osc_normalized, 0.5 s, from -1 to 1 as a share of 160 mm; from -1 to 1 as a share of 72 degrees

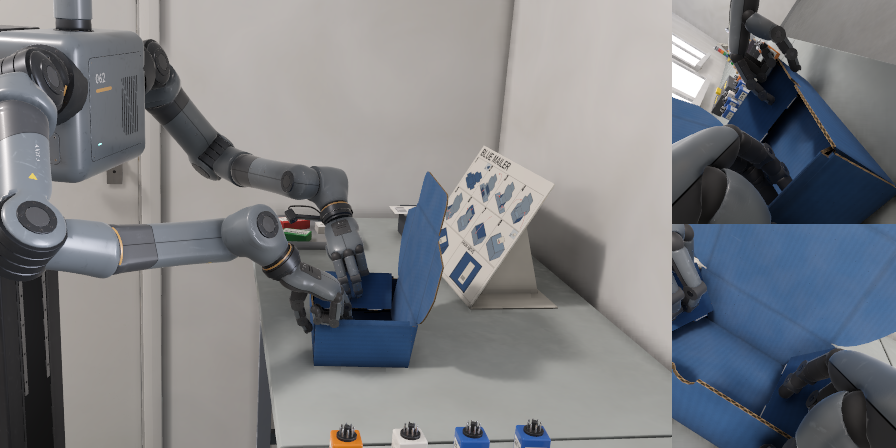R 529 -103 59, 0 18 -98, 97 25 5, 24, tips 23 30 122, 28 97 124, 6 44 74, -13 40 66. L 548 112 54, 31 -1 -95, -30 95 -11, 36, tips 18 -21 123, 26 -74 124, 6 -74 124, -13 -40 66. Base. Camera 764 -1369 600, -16 95 -27, 98 18 5

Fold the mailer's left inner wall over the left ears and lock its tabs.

[0.000, 0.000, 0.000, 0.000, 0.000, 0.000, 0.53, 0.000, 0.000, 0.000, 0.000, 0.000, 0.000, 0.000, 0.000, 0.000, 0.000, 0.000, 0.000, 0.010, 0.017, -0.036, 0.027, -0.080, 0.007, 0.39, -0.003, -0.012, 0.001, 0.000, 0.008, 0.001, 0.000, 0.009, -0.002, 0.000, -0.006, -0.008, 0.000, 0.000, 0.000]
